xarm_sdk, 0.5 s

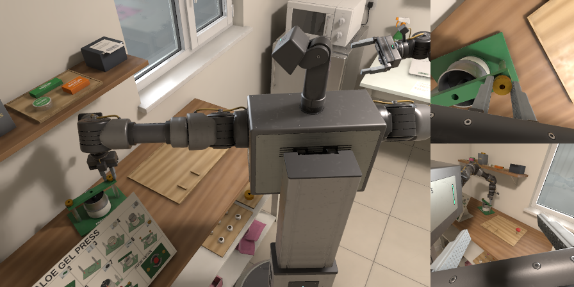R 374 -236 556, -4 99 -15, 92 10 38, 110. L 225 753 148, 0 0 -100, 16 -99 0, 29. Base. Camera -723 218 1156, 74 6 -66, 2 -100 -7
right.set_servo_cartesian([373.9, -235.5, 556.2, 111.8, -66.0, 162.3])
right.set_gripper_position(850)
left.set_servo_cartesian([224.6, 753.4, 148.1, -179.9, -0.3, 8.9])
left.set_gripper_position(224)
base.move(0.0, 0.0, 0.0)

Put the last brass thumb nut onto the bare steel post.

right.set_servo_cartesian([374.2, -234.8, 556.2, 111.8, -66.0, 162.2])
left.set_servo_cartesian([224.7, 753.4, 144.9, -180.0, 0.2, -58.2])
left.set_gripper_position(155)
